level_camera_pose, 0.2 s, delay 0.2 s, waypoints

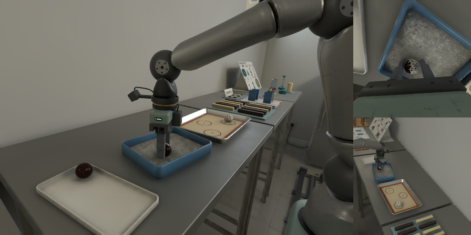R -26 247 476, 0 100 0, 19 0 98, 44. Base. Camera 1183, 1 30 95, 100 -4 0
R494562369500600500519500598044 B500500500

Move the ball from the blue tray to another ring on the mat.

R497562386500600500519500598044 B500499500
